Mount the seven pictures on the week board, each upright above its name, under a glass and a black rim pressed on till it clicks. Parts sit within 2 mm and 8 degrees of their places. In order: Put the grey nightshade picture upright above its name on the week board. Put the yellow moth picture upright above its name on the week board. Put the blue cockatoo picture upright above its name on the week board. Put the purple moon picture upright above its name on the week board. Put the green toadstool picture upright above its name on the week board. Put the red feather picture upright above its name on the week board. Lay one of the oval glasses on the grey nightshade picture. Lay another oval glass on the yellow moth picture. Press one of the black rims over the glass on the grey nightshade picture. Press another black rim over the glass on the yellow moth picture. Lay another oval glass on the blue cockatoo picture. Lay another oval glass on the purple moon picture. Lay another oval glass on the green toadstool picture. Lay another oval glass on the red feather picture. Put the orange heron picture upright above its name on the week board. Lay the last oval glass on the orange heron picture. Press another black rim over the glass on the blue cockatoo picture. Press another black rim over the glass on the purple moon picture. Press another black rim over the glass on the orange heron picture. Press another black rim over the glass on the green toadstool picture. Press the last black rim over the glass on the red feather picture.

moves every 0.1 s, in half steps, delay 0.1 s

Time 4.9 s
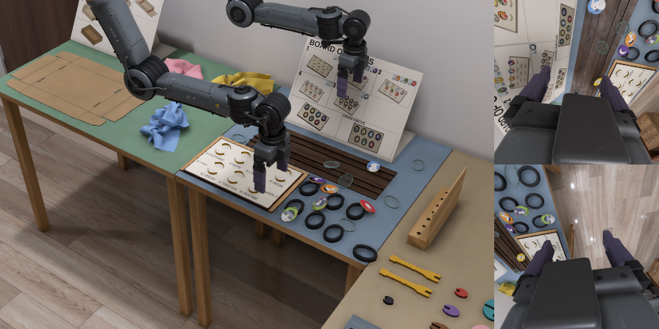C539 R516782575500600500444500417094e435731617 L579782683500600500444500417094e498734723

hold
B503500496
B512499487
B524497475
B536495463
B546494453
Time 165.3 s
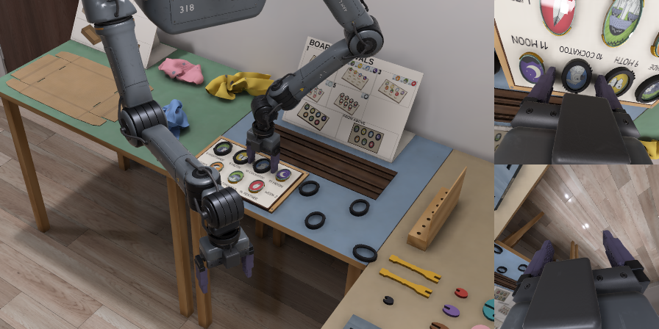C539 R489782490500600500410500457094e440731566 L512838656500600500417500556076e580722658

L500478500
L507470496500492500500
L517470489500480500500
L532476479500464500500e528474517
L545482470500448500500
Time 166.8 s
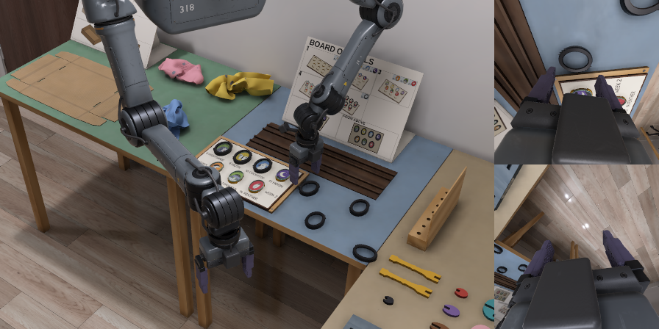C539 R489782490500600500410500457094e440731566 L545831634500600500424500435076e592709671

L508516494500490500500
L502508499
hold
hold
hold
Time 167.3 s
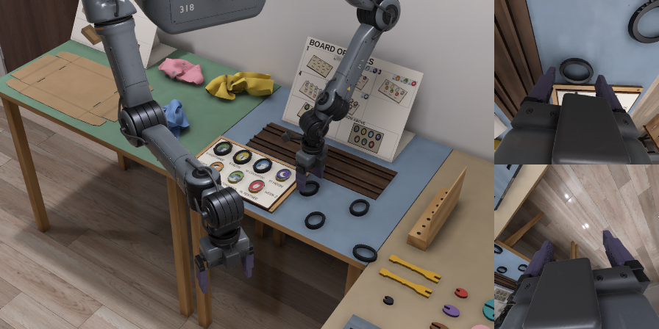C539 R489782490500600500410500457094e440731566 L548835632500600500432500427076e591710670

L500512500
L500524500
L498528501
L500524500
L500512500
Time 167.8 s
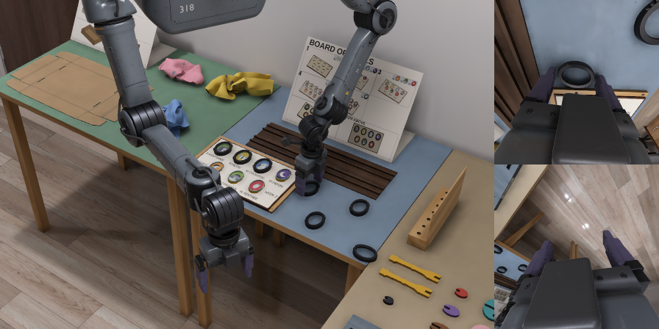C539 R489782490500600500410500457094e440731566 L547839632500600500432500427076e588713669

hold
hold
hold
L500500500500500500482
hold
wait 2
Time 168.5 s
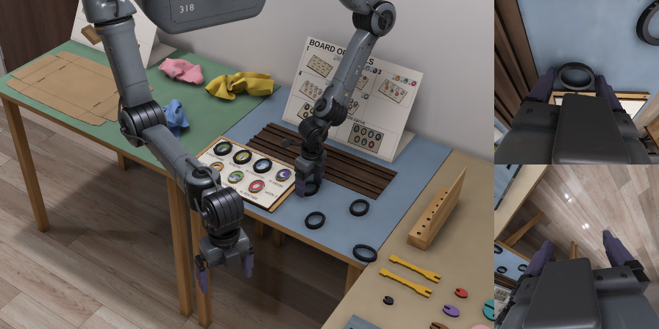C539 R489782490500600500410500457094e440731566 L547840632500600500432500427076e588713669

hold
hold
L500498500
L500486500
L497470502
L482454512500496500500
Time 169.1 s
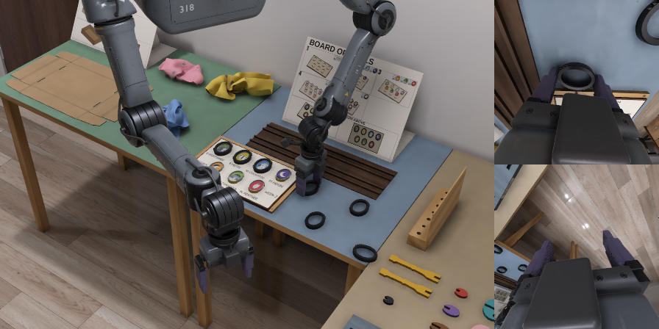C539 R489782490500600500410500457094e440731566 L547839632500600500432500427069e588713670

L463446525500492500500
L442460539500486500500e500490522
L428482546500484500500
L431502541500486500500
L447516533500488500500
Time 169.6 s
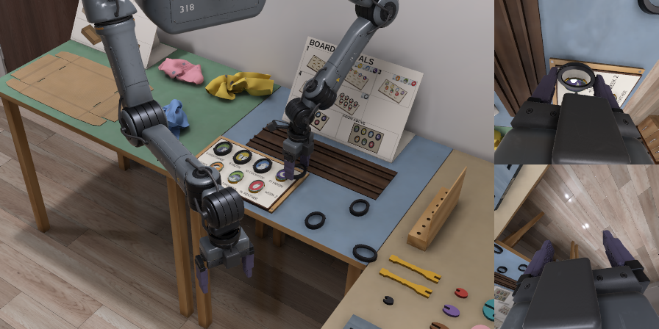C539 R489782490500600500410500457094e440730566 L536829640500600500439500421069e589710675

L470522520
L488522508
L497514502
L498508501
hold
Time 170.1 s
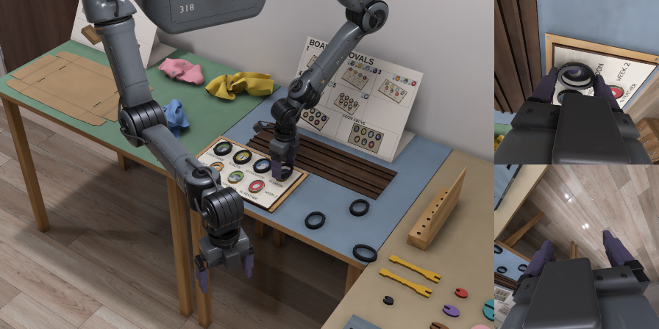C539 R489782490500600500410500457094e440730566 L528833645500600500443500418069e584714676

hold
hold
L502506499500498500500
L502512499498498501500
L500514500
L500514500
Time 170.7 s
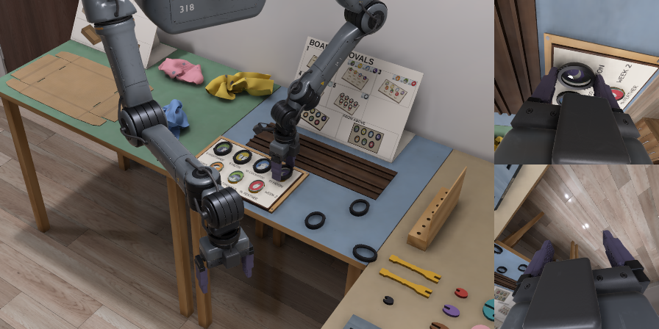C539 R489782490500600500410500457094e440730566 L528835645500600500444499417069e583715676

L500512500
L500512500
L500512500
L500514500
hold
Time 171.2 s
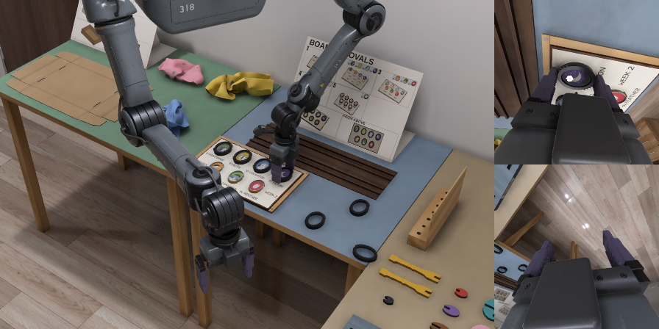C539 R489782490500600500410500457094e440730566 L528837645499600499444499417069e582716676

hold
L500506500
L500500500
L500498500
hold
hold
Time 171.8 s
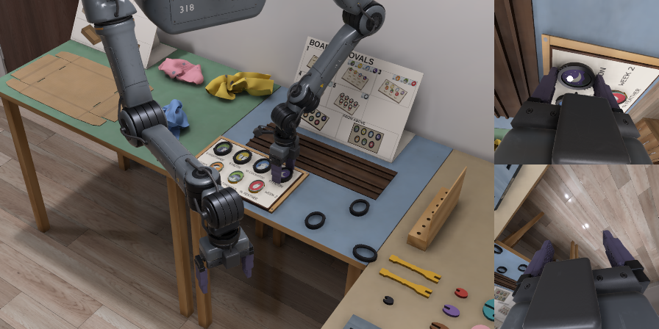C539 R489782490500600500410500457094e440731566 L528837645500600500444500417069e582716676

L500498500500500500510
L500498500500500500507
hold
hold
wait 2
L500494500e508496494
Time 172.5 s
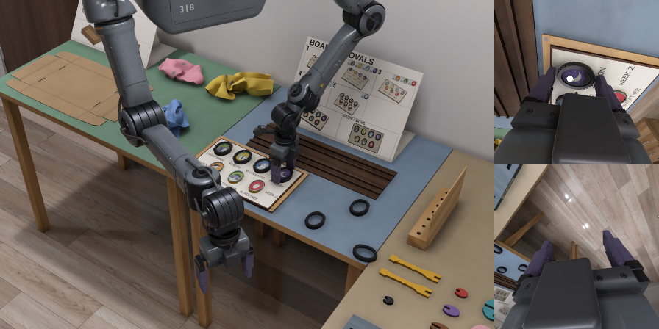C539 R489782490500600500410500457094e440730566 L528837645500600500444500417076e582716676

L500480500
L508470494500506500500
L521472488500518500500
L541478475500532500500
L562484463500548500500
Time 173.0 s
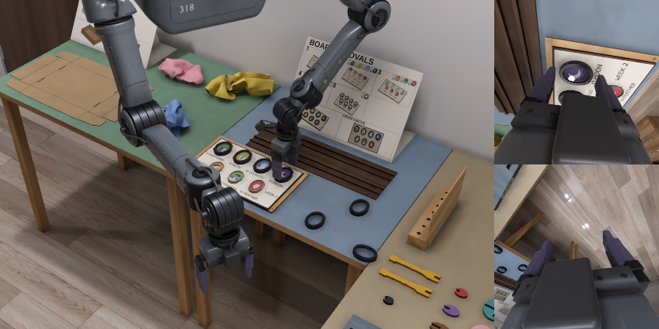C539 R489782490500600500410500457094e440730566 L530832644500600500439500421076e586712676

L575486454500560500500
L580490451500566500500
L585494450500568500500e536472461
L586498449500568500500
L585500447500568500500
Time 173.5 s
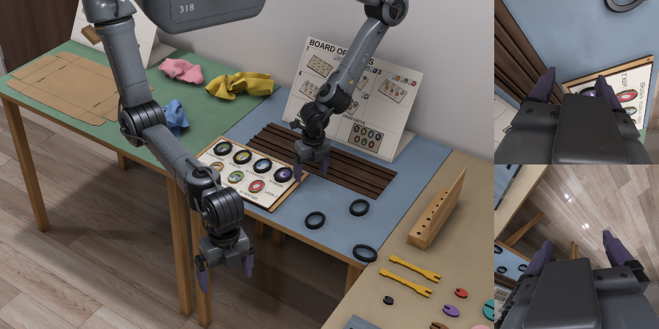C539 R489782490500600500410500457094e440730566 L550828632500600499406500466076e596705668

L585504450502570499500
L584506449502568499500
L582508450500566500500
L572512456500560500500
L560516464500548500500
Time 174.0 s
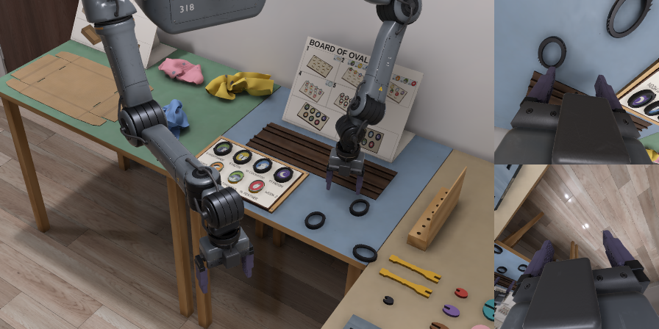C539 R489782490500600500410500457094e440730566 L574829617500600499405500531076e602700658

L543520474500534500500
L523520484500520500500
L508514494500510500500
L503506498
Le502498492
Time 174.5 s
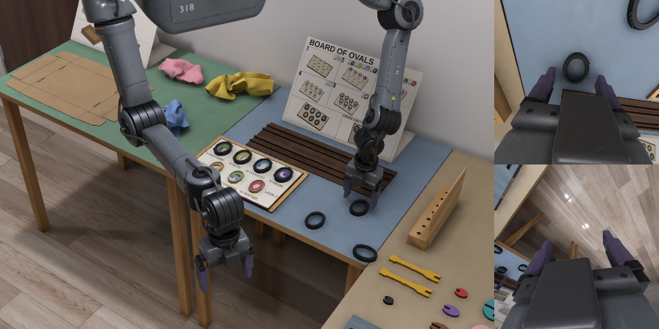C539 R489782490500600500410500457094e440730566 L584834611500600500418500557076e601702652

hold
hold
hold
L500500500500500500486
L500500500
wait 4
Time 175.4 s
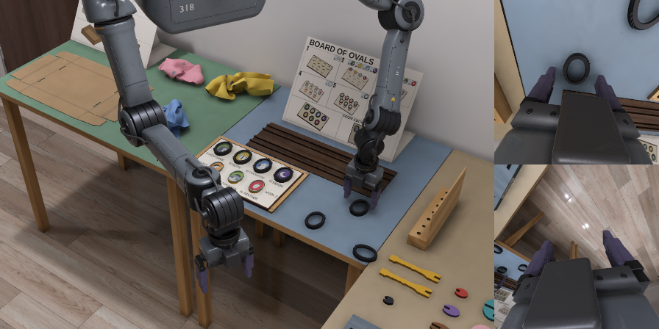C539 R489782490500600500410500457094e440730566 L584834611500600499418500557076e601702651

hold
hold
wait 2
L500506500502498499500
L499518496
L498526494500498500500
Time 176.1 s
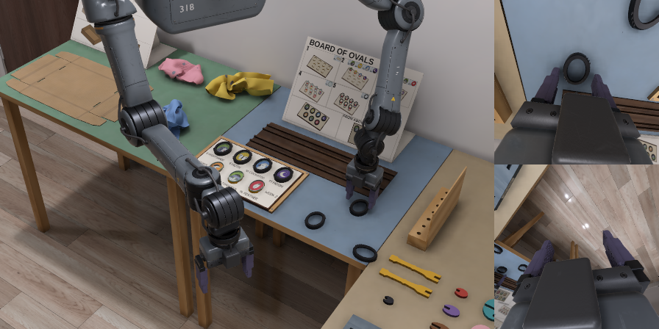C539 R489782490500600500410500457094e440730566 L584835611500600500417500556062e601702650

L499528498
L499520503
L498508501
hold
hold
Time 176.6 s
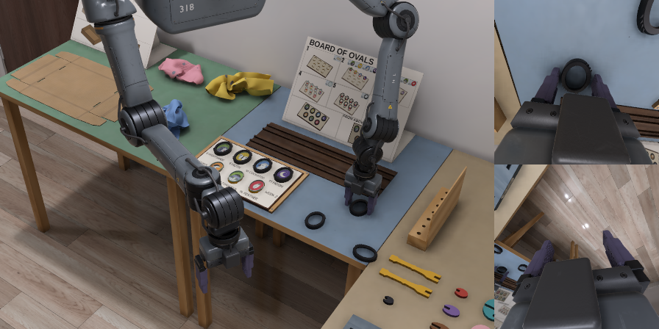C539 R489782490500600500410500457094e440730566 L584840611500600500417500556062e598706648

hold
L500500500500500500480
hold
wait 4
L500498500
L500486500
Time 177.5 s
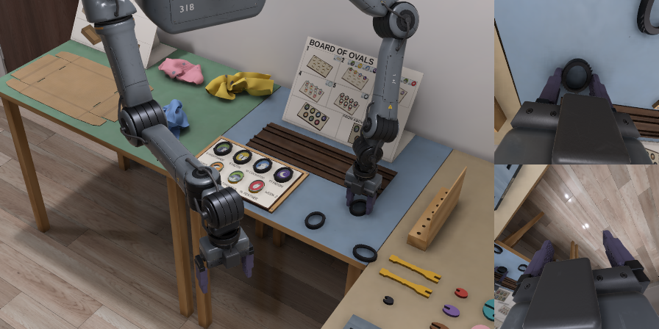C539 R489782490500600500410500457094e440730566 L584840611500600500417500556053e598706648

L497472502
L472464512
L444464524
L416472533
L400480538
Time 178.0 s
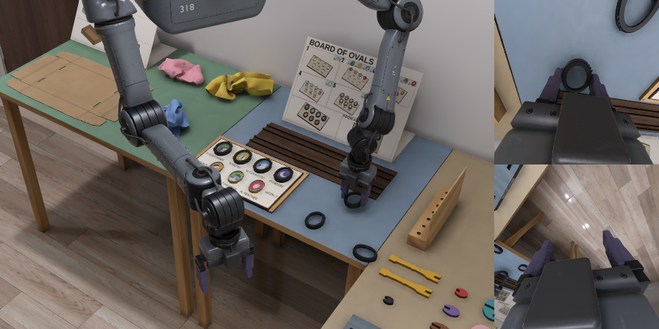C539 R489782490500600500410500457094e440730566 L577833613500600500417500556053e601702653

L391486542
L391488542e484520508
L393492541e481526503
L393494541e475532505
L392496544e467536505
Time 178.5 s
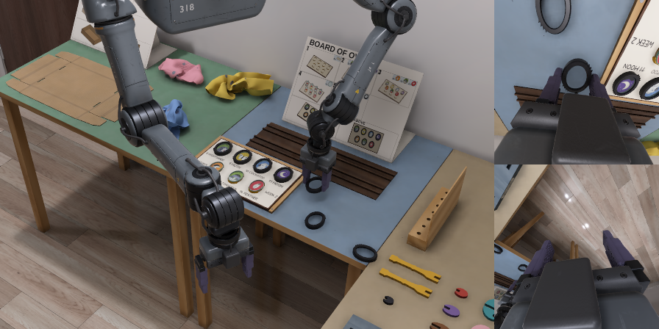C539 R489782490500600500410500457094e440730566 L548829624500600500417500555053e597706657

L392496544e462538501
L391498542
L391500542
L391500542
L393502541
